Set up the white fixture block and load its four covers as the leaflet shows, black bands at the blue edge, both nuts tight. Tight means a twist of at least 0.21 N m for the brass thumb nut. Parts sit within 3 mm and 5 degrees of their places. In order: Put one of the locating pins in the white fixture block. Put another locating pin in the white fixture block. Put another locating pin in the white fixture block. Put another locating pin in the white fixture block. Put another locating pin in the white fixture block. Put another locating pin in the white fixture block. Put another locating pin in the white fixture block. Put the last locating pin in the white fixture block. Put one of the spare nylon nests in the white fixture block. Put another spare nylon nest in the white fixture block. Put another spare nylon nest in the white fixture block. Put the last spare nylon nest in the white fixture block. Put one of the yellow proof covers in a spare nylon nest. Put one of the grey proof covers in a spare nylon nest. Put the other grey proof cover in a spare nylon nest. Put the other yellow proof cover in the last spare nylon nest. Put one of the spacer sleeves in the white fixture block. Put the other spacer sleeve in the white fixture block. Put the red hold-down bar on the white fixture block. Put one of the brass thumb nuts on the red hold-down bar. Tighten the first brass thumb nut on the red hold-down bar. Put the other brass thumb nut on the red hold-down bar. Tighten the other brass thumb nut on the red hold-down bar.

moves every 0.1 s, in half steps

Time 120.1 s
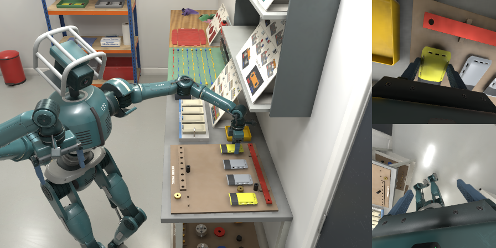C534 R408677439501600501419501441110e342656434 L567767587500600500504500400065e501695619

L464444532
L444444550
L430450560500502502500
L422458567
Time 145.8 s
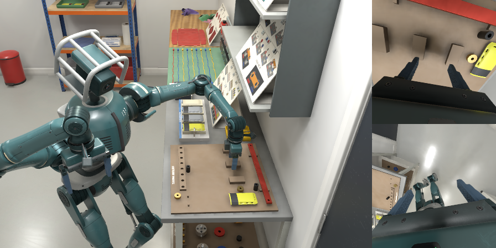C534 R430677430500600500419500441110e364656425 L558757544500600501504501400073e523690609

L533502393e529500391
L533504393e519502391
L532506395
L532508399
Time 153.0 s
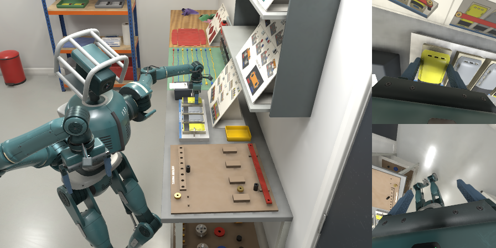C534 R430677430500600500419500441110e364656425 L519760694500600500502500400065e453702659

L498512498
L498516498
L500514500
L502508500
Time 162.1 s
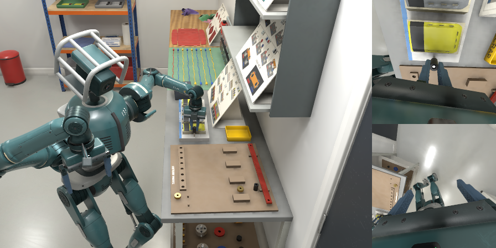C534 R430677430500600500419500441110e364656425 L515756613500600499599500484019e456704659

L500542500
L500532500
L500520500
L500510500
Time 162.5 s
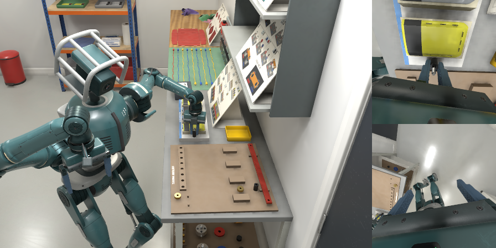C534 R430677430500600500419500441110e364656425 L515763613500600499599500484019e456703659

hold
hold
hold
L500502500498500500515
L500502500498500500511
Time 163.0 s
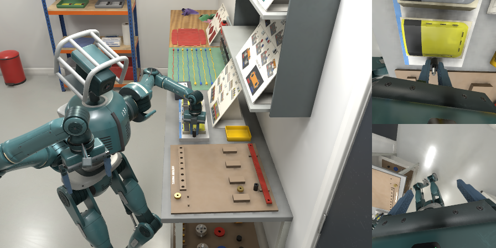C534 R430677430500600500419500441110e364656425 L515763613500600499599500484019e456703659

hold
hold
L500492500
L500480500
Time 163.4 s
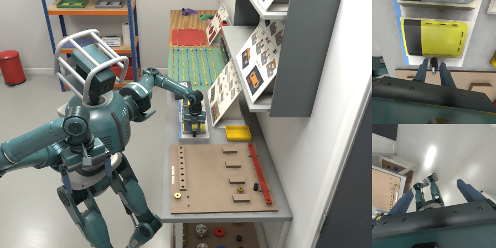C534 R430677430500600500419500441110e364656425 L515763613500600499599500484030e456703659

L499468492500502500500
L499464476500506500500
L500470450502514500500
L500482417502524500500e576494489
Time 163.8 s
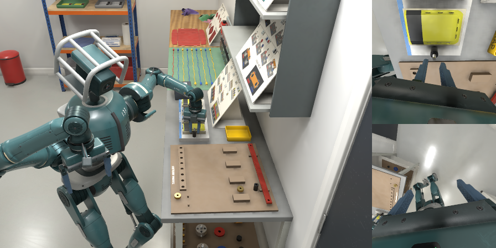C534 R430677430500600500419500441110e364656425 L515756606500600499597500477030e460702659

L508492398500530500500e604494476
L523500390500532500500e623486466
L539502394500530500500
L552504397500530500500
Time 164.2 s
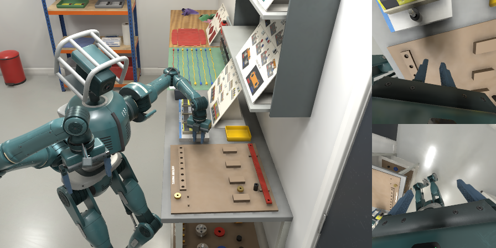C534 R430677430500600500419500441110e364656425 L521756583500600500590500457030e484699652

L564502403498528500500
L569502407498526500500
L573502410498526500500
L577502412500526500500
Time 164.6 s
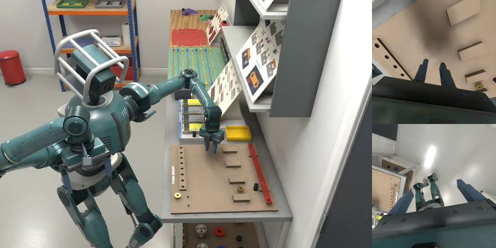C534 R430677430500600500419500441110e364656425 L535756564500600500580500440030e506694636

L580502415500526500505e571478408
L582502417498524498500e561482409
L582502419498524498500e551488409
L582504421498524498497e546492403
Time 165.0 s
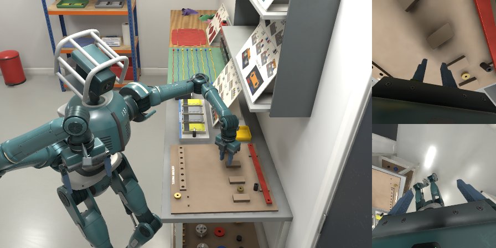C534 R430677430500600500419500441110e364656425 L550757549500600500570500428035e520691617

L584502421500524498500
L584502421500524498500
L580506423498522498500
L579508425498522498500
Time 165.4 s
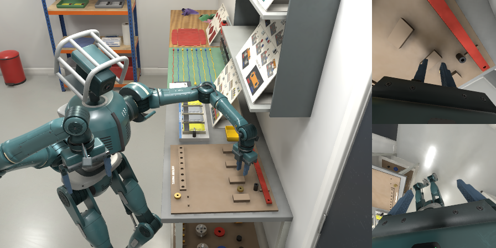C534 R430677430500600500419500441110e364656425 L569758531500600500555500416032e527691595

L572510432500520498500
L563514443500518498500
L547518459500514498500
L529518477498508498500
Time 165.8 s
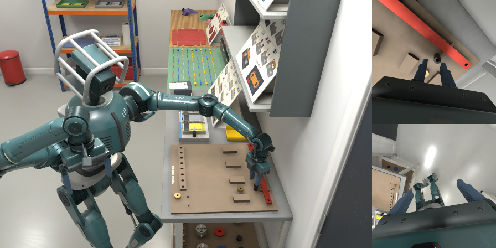C534 R430677430500600500419500441110e364656425 L579760520500600500545500411032e527695573

L515514492
hold
hold
hold
hold
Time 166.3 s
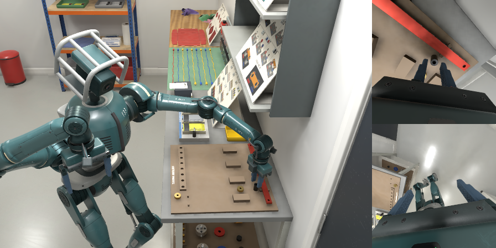C534 R430677430500600500419500441110e364656425 L581762519500600500544499410032e527697570

L502512500
L502522500
L502528500
L502522500
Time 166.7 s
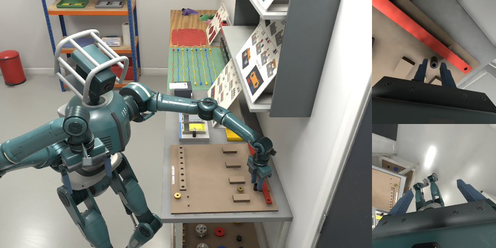C534 R430677430500600500419500441110e364656425 L581766519501600500544499410032e527698569

L500512500
hold
hold
L500500500502500500468
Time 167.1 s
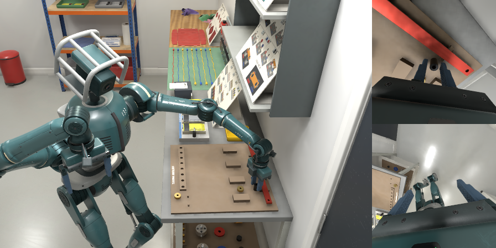C534 R430677430500600500419500441110e364656425 L581767519501600500544499410032e527699569

hold
hold
hold
hold
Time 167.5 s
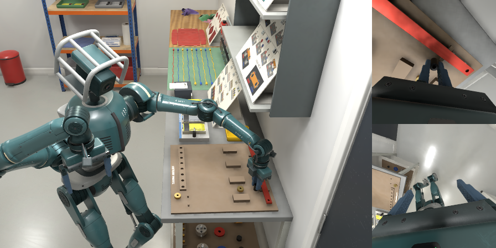C534 R430677430500600500419500441110e364656425 L581767519500600500544500410019e527699568

L500488500
L500476502
L495468511
L487468529498496500500
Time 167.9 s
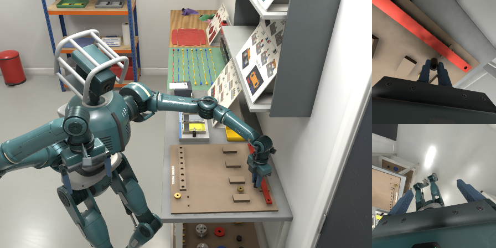C534 R430677430500600500419500441110e364656425 L581763520501600500544500410019e527697571

L475470557500490502500
L462474582500484502500
L454480597500482502500
L451484605500482502500e481482625
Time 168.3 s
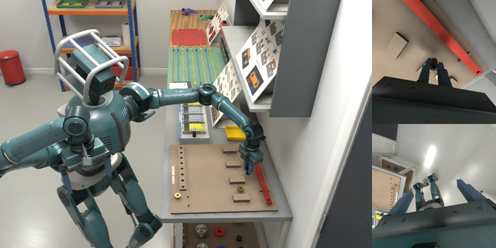C534 R430677430500600501419501441110e364656425 L573757537501600500554499416019e527692592

L451486607500482502500e472486620
L449490607502482502500e462494614
L449492605502482502500e455502608
L451490605502480500500e448504603
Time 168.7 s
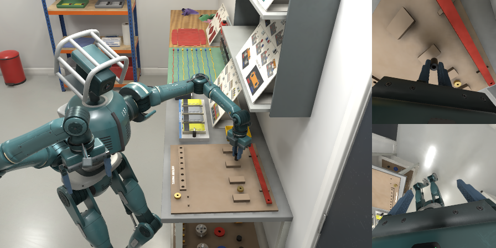C534 R430677430500600501419500441110e364656425 L562755559500600500564500423019e520691616

L451490605500480500500
L451490607500480502500
L453492607500482502500
L455492608502482502500
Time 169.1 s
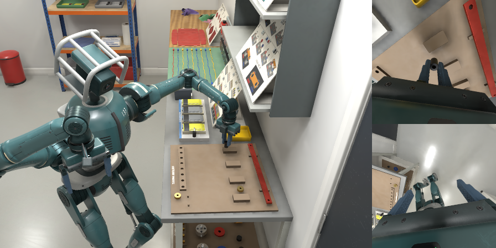C534 R430677430500600500419500441110e364656425 L552753581501600499574499433019e506694636

L455490608502482500500
L457490608502480500500
L459490608500480500500e411530554
L459492608500482502500
